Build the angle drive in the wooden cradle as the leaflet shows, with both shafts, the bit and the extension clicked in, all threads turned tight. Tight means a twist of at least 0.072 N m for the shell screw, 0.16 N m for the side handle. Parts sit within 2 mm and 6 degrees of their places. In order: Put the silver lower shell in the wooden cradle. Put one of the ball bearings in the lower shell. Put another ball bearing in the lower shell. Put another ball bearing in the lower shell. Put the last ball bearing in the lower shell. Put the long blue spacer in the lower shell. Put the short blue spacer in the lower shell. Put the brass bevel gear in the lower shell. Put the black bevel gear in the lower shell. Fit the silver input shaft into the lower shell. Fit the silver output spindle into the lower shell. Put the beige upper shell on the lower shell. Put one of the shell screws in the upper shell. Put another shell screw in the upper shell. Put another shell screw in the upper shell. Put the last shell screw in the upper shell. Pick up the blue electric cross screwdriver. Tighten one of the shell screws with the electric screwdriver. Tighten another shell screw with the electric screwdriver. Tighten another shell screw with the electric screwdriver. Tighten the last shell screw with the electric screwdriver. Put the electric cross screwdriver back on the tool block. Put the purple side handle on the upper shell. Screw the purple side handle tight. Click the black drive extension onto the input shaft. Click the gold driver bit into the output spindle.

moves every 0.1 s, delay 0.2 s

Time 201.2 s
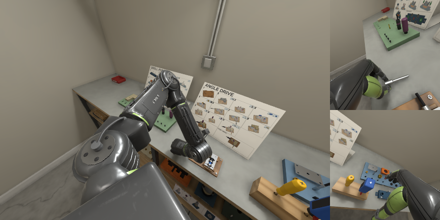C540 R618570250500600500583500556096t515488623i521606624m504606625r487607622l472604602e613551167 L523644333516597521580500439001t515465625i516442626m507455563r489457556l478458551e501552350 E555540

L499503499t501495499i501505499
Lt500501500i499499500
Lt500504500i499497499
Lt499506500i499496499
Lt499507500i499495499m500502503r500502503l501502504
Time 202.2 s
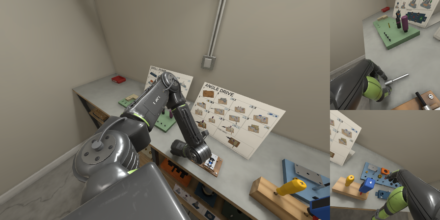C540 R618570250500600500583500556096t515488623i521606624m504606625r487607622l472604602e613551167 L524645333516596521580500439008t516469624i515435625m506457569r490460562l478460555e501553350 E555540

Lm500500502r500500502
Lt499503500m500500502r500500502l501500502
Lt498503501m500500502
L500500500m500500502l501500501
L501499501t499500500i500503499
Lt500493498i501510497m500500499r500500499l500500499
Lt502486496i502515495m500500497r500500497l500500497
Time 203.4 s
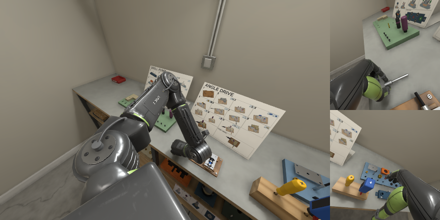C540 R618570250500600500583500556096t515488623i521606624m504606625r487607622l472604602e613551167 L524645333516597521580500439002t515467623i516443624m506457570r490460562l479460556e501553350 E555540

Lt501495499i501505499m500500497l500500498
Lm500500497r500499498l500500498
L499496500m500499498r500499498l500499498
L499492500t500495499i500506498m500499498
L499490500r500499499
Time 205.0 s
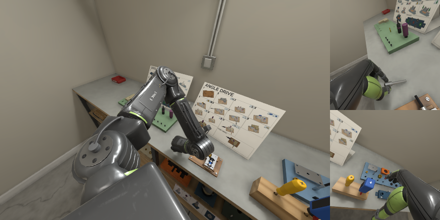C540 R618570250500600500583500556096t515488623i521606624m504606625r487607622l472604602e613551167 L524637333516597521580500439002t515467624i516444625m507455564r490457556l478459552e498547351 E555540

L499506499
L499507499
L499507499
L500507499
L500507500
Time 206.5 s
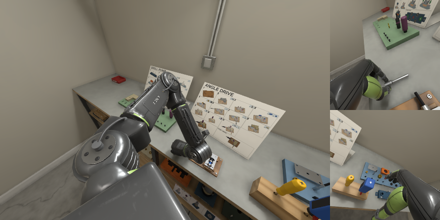C540 R618570250500600500583500556096t515488623i521606624m504606625r487607622l472604602e613551167 L524645333516596521580500439002t515467624i516444625m507455563r490457556l478459552e501553350 E555540

Lt505464481m500499500
Lt505464482i508534479
Lm500500499
Lt504467484i507531481
L498505501499500500500t503476488i505522487
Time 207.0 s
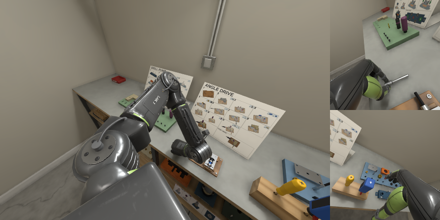C540 R618570250500600500583500556096t515488623i521606624m504606625r487607622l472604602e613551167 L524645333516596521580500439000t515464623i517446624m507455564r490457556l478459552e501552351 E555540

Lt503475487i505523486
hold
Lt503473485i505525484
L498505500
L498503500t504472484i506526483
L498500500
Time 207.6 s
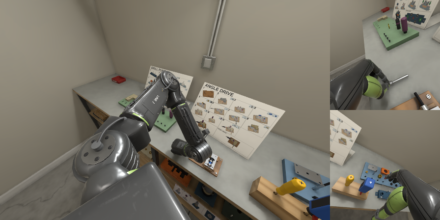C540 R618570250500600500583500556096t515488623i521606624m504606625r487607622l472604602e613551168 L524644334516596521580500439000t517458621i518452622m507455563r490457556l478459552e501552351 E555540

L498496500
L499493500
L499491500t503480490i505521487m500500499r499500499l500499499
L499490499t502488495i503515492m500499498r499499498
L499491499t501502502i500498501m500501511r500503509l501502508
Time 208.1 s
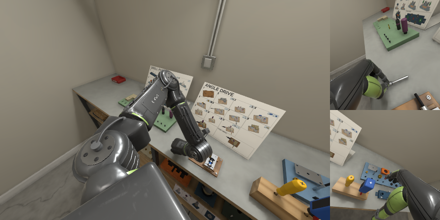C540 R618570250500600500583500556096t515488623i521606624m504606625r487607622l472604602e613551167 L524642333516597521580500439000t515456621i517451623m507455563r490457556l478459552e500551350 E555540

L500492499t502495500i501505498m500502509r500503508l501503506
Lt503488496i502512495m500501503r500501503l500501502
L499498500t503483493i503517492r500500497l500500498
Lt504480491i504521489m500500497r500500497l501499498
Lt502506502i500500501m499500506r500500505l501501504
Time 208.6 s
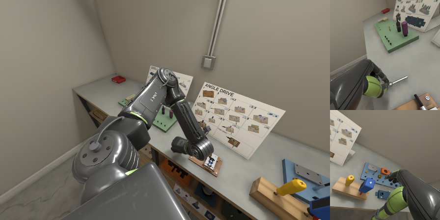C540 R618570250500600500583500556096t515488623i521606624m504606625r487607622l472604602e613551167 L524639333516597521580500439000t514457622i517448624m507457569r490459562l478460556e499549351 E555540

Lr500500506
Li500501501
Lt502489497i501509496m500499500r500500501
Lt504474489i505522488m500500497r500500497l500499498
Lt506463479i508532477l501500497
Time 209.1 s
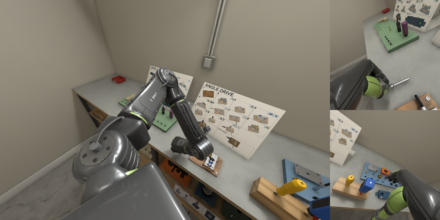C540 R618570250500600500583500556096t515488623i521606624m504606625r487607622l472604602e613551167 L524639333516597521580500439000t515463624i517449625m506457574r490460566l479461559e499549351 E555540

Lt505469483i506528482m500500497r500500497l501500497
Lt505477488i505520488m501500497r500500497l501500497
L499500499t505487494i503511494m501500497r500500497
L499501499t504496497i502503498m500500497r500500497l500500498
L500501500t501504500i498496501m500500497r500499497l500500498
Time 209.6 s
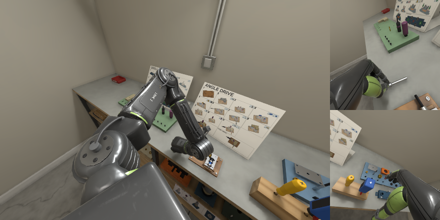C540 R618570250500600500583500556096t515488623i521606624m504606625r487607622l472604602e613551167 L524639333516597521580500439000t513457622i520450624m507456569r490460561l479461555e499549351 E555540

L500500500t501500499i496499500m500500497l500499498
Lt502491496i500509496m500499498l500499499
Lt503486494i502514493m500499498r500499499l500499499
Lt503488495i502512494m500499498l500499499
Lt502489496i498510495
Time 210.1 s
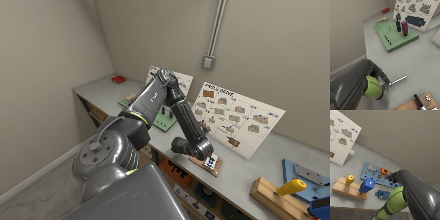C540 R618570250500600500583500556096t515488623i521606624m504606625r487607622l472604602e613551167 L524640333516597521580500439000t514458621i522450623m506455565r490459558l479460552e499549351 E555540

L499501500t502495499i495504498m500500501r500500501l500500501
L499503500t502510503i495493502m500501507r500502503l501501504
L499504500t504519505i496483504m500500508r500501506l501502507
L499505499t505519505i497481504m500500506l500501506
L499505499t505516503i497486502m500501505r500501503
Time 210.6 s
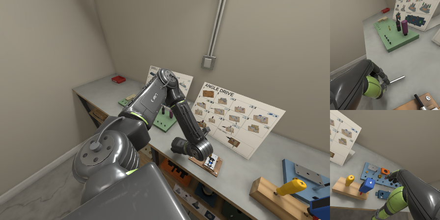C540 R618570250500600500583500556096t515488623i521606624m504606625r487607622l472604602e613551167 L524641333516597521580500439000t510457620i519452622m507456568r490460560l479460554e499550351 E555540

L499504500t503509501i498495500r500500502
L500502500m500500502r500500502
Lt501504501i499500500
L500501500t500503501
Lt500502501
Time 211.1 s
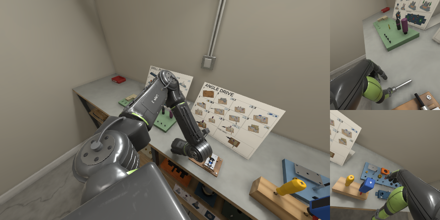C540 R618570250500600500583500556096t515488623i521606624m504606625r487607622l472604602e613551167 L524643333516596521580500439014t516474624i516434625m507456574r490460565l478461559e500551351 E555540

Lt500501501
hold
Lt499501501
hold
L499499501t499501500
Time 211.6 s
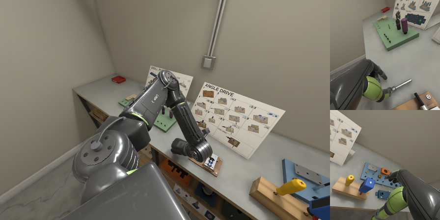C540 R618570250500600500583500556096t515488623i521606624m504606625r487607622l472604602e613551167 L524643333516596521580500439013t516473625i515434625m507456574r490460565l479461559e500551351 E555540

L499496501t499501500
L499493500
L499491499t499500500
L499490499
L499491499
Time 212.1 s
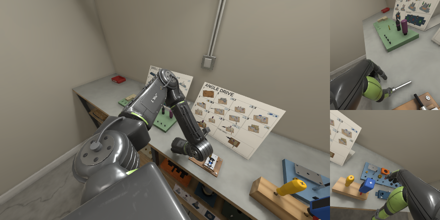C540 R618570250500600500583500556096t515488623i521606624m504606625r487607622l472604602e613551167 L524641333516597521580500439013t515474625i515434625m507456574r490460565l479461559e499550351 E555540

L499494500t500499500
hold
Lt500498500
hold
L499499499
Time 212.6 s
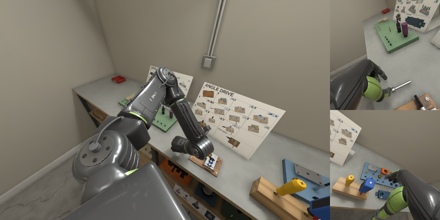C540 R618570250500600500583500556096t515488623i521606624m504606625r487607622l472604602e613551167 L524638333516597521580500439012t515473625i515434625m507456574r490460565l479461559e498548351 E555540

hold
L500499499500498500500t501500499
L501499498500492500500
L503499497500485500500
L504499497500481500500
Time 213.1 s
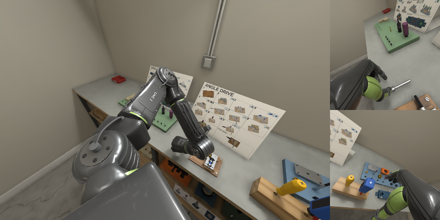C540 R618570250500600500583500556096t515488623i521606624m504606625r487607622l472604602e613551167 L524638333515597522583500444011t515471624i515434625m507456574r490460565l479461559e499549351 E555540

L505499497500480500500
L505499496500479500500
L504500496500479500500
L504499497500479500500
L504499497500479500500
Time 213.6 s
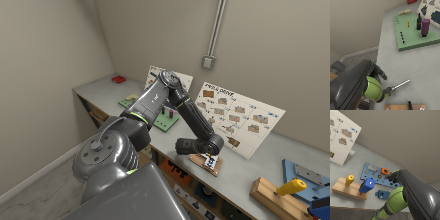C540 R618570250500600500583500556096t515488623i521606624m504606625r487607622l472604602e613551167 L527638332505597526597500478011t515472624i515434625m507456574r490460565l479461559e502551350 E555540

L504499497500479499500
L504500497500479499500t500500501e502503499
L505499498500479500500e503502499
L505499498500479500500e500503500
L505499497500479500500e500505501
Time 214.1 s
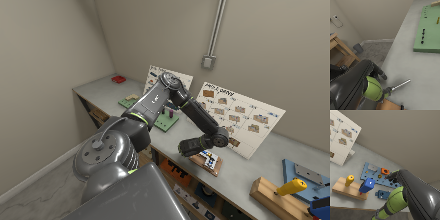C540 R618569250500600500583500556096t515488623i521606624m504606625r487607622l472604602e613551167 L529638330496597526599500513012t515472625i515434625m507456574r490460565l479461559e502553350 E555540

L504502497500481500500e498506501
L503504497500486500500e500503500
L501507497500492500500e502507499
L501507497500496500500t500499499e502507499
L501505498500499499500e502505499
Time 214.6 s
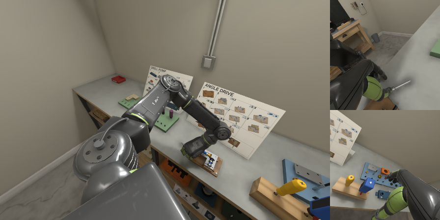C540 R618570250500600500583500556096t515488623i521606624m504606625r487607622l472604602e613551167 L531640329488596523590501545012t515472625i515434625m507456574r490460565l479461559e503556350 E555540

Le503499499
L499500499
hold
Lt500501500
hold
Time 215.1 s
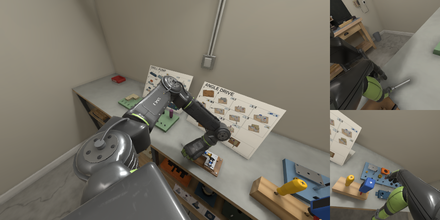C540 R618569250500600500583500556096t515488623i521606624m504606625r487607622l472604602e612551167 L531641328488597523589500546011t515471624i515434625m507456574r490460565l479461559e503556349 E555540

hold
L499499501
hold
hold
hold
